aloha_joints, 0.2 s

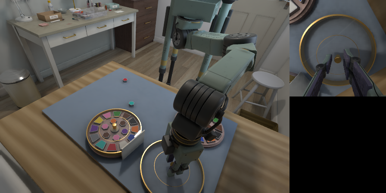R joints -48 106 98 64 72 90 -147, 840 179 828, 0 0 -100, 74 68 0, 28. Torso joints 551. Base. Camera 1068 176 1257, -68 -32 -66, -47 88 7
[-0.842, 1.847, 1.710, 1.112, 1.262, 1.573, -2.566, 0.23, 0.551, 0.000, 0.000, 0.000]

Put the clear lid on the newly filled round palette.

[-0.842, 1.847, 1.710, 1.112, 1.262, 1.573, -2.566, 0.07, 0.551, 0.000, 0.000, 0.000]
